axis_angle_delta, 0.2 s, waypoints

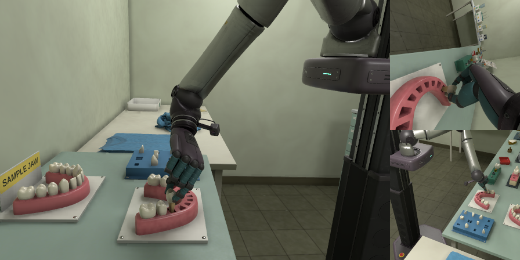R 532 229 80, 43 23 -87, -44 90 1, 10, tips 15 28 124, 15 62 126, 7 45 63, -10 42 56, -22 42 51. Base. Camera 529 755 352, -7 -97 -24, -100 6 4

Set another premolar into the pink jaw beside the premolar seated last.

position: 0.0 0.0 -1.7; rotation: 0.60 0.03 -0.80 0.2; gripper: 0.0; thumb: 0.2 1.7 -0.5; index: 0.3 -1.6 -0.5; middle: 0.0 0.0 0.0; ring: 0.0 0.0 0.0; little: 0.1 -0.1 0.1
base: 0.0 0.0 0.0
